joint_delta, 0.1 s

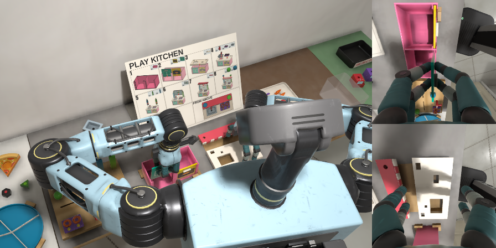R joints 68 43 -87 110 -110 84 55, 417 -131 71, 0 0 -100, -97 -23 0, 102, tips 19 -59 131, 19 59 131, -19 59 131, -19 -59 131. L joints 69 50 -85 131 72 -94 96, 339 147 120, 1 7 -100, -96 -27 -2, 0, tips 19 6 131, 19 -9 131, -19 -8 130, -19 6 130. Torso joints 705. Base. Camera -221 255 1109, 58 -16 -80, -18 -98 7

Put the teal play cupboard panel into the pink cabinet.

R500500500500500500500501t500500500i500500500m500500500r500500500 L493501492503481509499500t500488494i500519490m500518491r500484491 B500500500
